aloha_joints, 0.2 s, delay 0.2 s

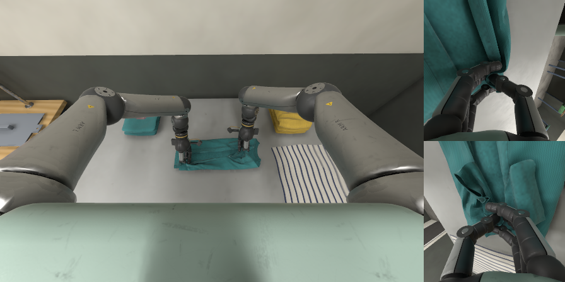R joints 76 11 -123 51 -71 26 134, 496 -173 840, -41 0 -91, 91 -4 -41, 0, tips 0 2 140, 23 -6 141, 0 15 149, -23 -5 141. L joints 74 13 -120 63 -72 24 133, 426 143 835, -50 0 -87, -86 13 50, 0, tips 0 -1 140, 23 3 142, 0 -15 149, -23 4 142. Torso joints 877. Base. Head 0 60. Camera 123 0 1586, 49 0 -87, 0 -100 0
[1.285, 0.228, -2.087, 1.098, -1.255, 0.411, 2.315, 0.00, 0.000, -0.001, 0.140, 0.023, 0.003, 0.142, 0.000, -0.015, 0.149, -0.023, 0.004, 0.142, 1.319, 0.189, -2.139, 0.896, -1.239, 0.459, 2.346, 0.00, 0.000, 0.002, 0.140, 0.023, -0.006, 0.141, 0.000, 0.015, 0.149, -0.023, -0.005, 0.141, 0.877, 0.000, 0.000, 0.000, 0.001, 1.050]

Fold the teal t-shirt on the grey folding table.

[1.293, 0.211, -2.096, 1.068, -1.266, 0.430, 2.290, 0.03, 0.000, 0.014, 0.145, 0.023, -0.013, 0.146, 0.000, -0.012, 0.146, -0.023, -0.012, 0.146, 1.322, 0.164, -2.153, 0.847, -1.254, 0.487, 2.331, 0.01, 0.000, -0.013, 0.145, 0.023, 0.011, 0.147, 0.000, 0.011, 0.147, -0.023, 0.012, 0.147, 0.877, 0.000, 0.000, 0.000, 0.002, 1.047]
